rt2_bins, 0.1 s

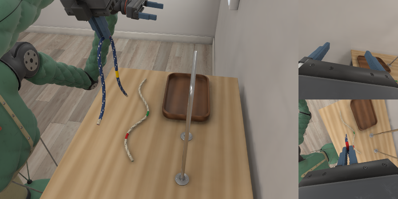R 481 133 1194, 14 30 -94, 98 -15 10, 8. L 542 597 1078, 99 -8 -8, -8 -100 -2, 110. Camera 720 -432 1476, -16 75 -65, 98 19 -2

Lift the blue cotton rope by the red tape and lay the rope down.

0 128 128 128 128 128 128 254 128 128 128 128 128 128 0
